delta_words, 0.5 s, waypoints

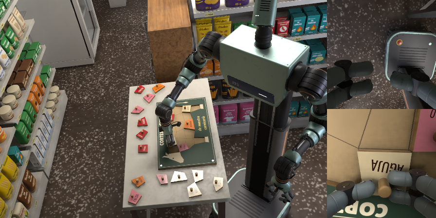R -152 1534 1272, 2 100 -6, 29 -6 -96, 13, tips 0 -16 130, 12 15 130, -12 15 131. L 360 1475 842, 0 100 0, -74 0 67, 18, tips 0 18 129, 12 -17 131, -12 -17 131. Base. Camera 2375, -9 70 71, 99 12 0

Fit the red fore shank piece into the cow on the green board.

R left 4 up 34 away 2 tipaway 0 open 4t500498500i500502501m500502500 L right 0 open 1t500500500i500500500m500500500
